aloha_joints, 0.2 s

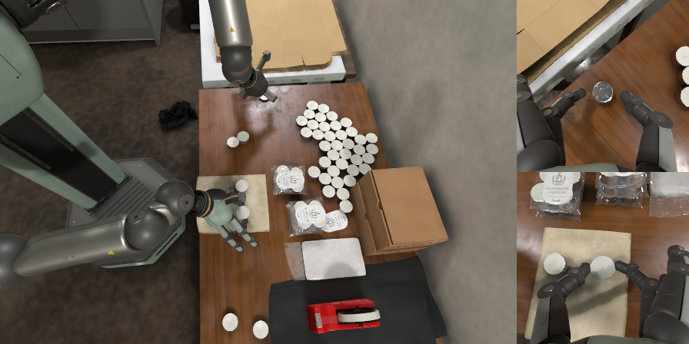R joints 43 -7 -52 73 -50 -56 148, 574 224 787, 37 44 -82, 78 -63 2, 34, tips 0 -27 144, 23 94 136, 0 25 146, -23 94 136. L joints -50 131 -3 116 -49 -20 -41, 364 582 788, 1 52 -86, 100 -2 0, 50, tips 0 35 145, 23 -102 129, 0 -33 147, -23 -102 129. Torso joints 676. Camera 713 79 1519, -22 33 -92, 78 63 4
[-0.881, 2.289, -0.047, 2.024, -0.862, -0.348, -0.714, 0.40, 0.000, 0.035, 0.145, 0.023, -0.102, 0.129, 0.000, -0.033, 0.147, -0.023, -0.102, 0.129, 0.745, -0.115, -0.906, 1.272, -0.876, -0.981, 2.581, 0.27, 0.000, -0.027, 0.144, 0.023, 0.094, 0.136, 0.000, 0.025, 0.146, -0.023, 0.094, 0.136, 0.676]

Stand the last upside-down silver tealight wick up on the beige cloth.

[-0.953, 2.280, -0.024, 1.985, -0.833, -0.369, -0.722, 0.28, 0.000, 0.026, 0.145, 0.023, -0.102, 0.130, 0.000, -0.024, 0.147, -0.023, -0.102, 0.129, 0.742, -0.110, -0.936, 1.247, -0.821, -0.953, 2.551, 0.15, 0.000, -0.024, 0.144, 0.023, 0.093, 0.136, 0.000, 0.023, 0.146, -0.023, 0.093, 0.136, 0.676]
